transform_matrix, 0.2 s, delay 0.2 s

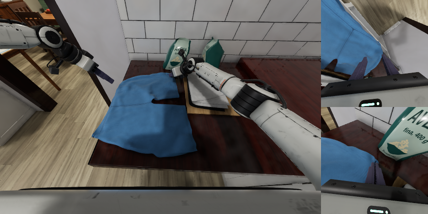R 793 -75 870, 64 36 -68, 49 -87 -1, 3. L 622 287 965, 39 -27 -88, 57 82 0, 56. Base. Head 0 52. Camera 145 0 1321, 62 0 -78, 0 -100 0
right matrix: 0.593 0.490 0.639 0.793 0.329 -0.872 0.363 -0.075 0.735 -0.005 -0.678 0.870; gripper: 0.003
left matrix: -0.724 0.572 0.385 0.622 0.506 0.820 -0.268 0.287 -0.469 0.001 -0.883 0.965; gripper: 0.056
base: 0.000 0.000 0.000
head: 0.000 0.900

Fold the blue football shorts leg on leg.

right matrix: 0.597 0.488 0.636 0.792 0.332 -0.873 0.358 -0.080 0.730 -0.002 -0.683 0.881; gripper: 0.002
left matrix: -0.724 0.572 0.385 0.623 0.506 0.820 -0.268 0.287 -0.469 0.001 -0.883 0.965
head: 0.002 0.900
